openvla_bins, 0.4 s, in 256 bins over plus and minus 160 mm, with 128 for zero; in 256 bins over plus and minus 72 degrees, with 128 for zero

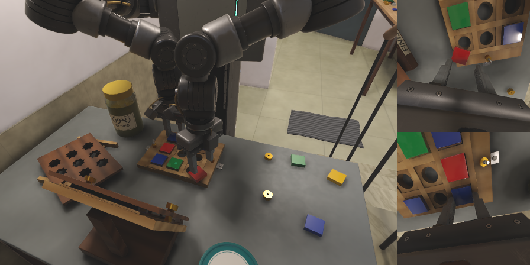R -77 6 749, 4 77 64, -93 -21 30, 37. L 7 78 599, 4 76 64, 71 -47 52, 49. Base. Camera 517, -4 -76 -65

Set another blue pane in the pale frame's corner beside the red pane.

128 128 128 128 128 128 63 121 130 128 129 135 134 113 128 128 128
